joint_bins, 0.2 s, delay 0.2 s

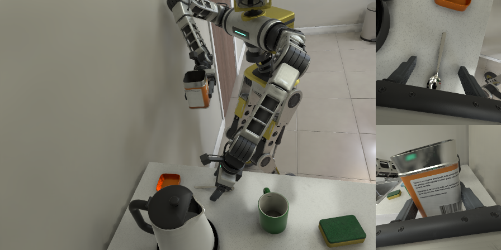R joints 126 -7 -128 103 -8 -46 -32, 463 214 218, 61 79 -9, 79 -61 0, 73. L joints -64 135 15 58 -6 48 -76, 570 442 21, 35 -31 -88, -66 -75 0, 86. Torso joints 415. Camera 785 940 768, -25 -72 -65, -86 48 -19

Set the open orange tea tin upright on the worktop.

128 128 128 128 128 128 128 147 131 128 127 129 127 129 129 228 128
